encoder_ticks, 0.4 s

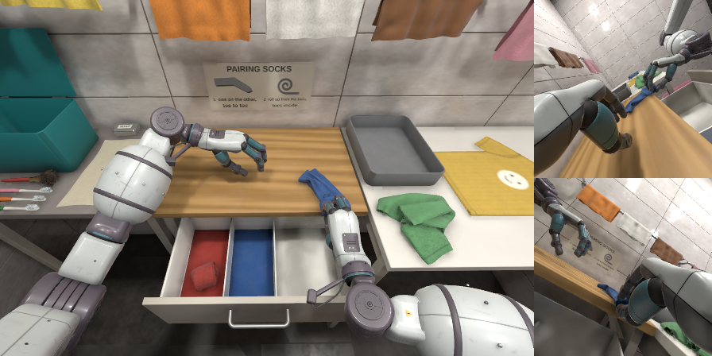R joints 53 58 -80 132 -55 -76 101, 571 -169 856, 79 0 -62, 62 -1 79, 7, tips 22 45 151, 30 71 153, 6 75 153. L joints 58 24 -22 91 94 -80 -61, 708 47 899, 0 -50 -87, 0 87 -50, 36, tips 21 -30 153, 30 -86 154, 6 -86 154. Torso joints 453. Base. Head 0 48. Camera 209 0 1408, 67 0 -74, 0 -100 0
2648,2713,1142,3555,1420,1181,3194,7,22,45,151,30,71,153,6,75,153,2704,2323,1801,3081,3119,1139,1352,36,21,-30,153,30,-86,154,6,-86,154,453,0,0,2048,2048,2593

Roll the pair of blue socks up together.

2651,2714,1146,3557,1426,1183,3190,7,22,45,152,30,69,153,6,74,154,2704,2323,1801,3081,3119,1139,1352,36,21,-29,153,30,-86,154,6,-86,155,453,0,0,2048,2048,2592
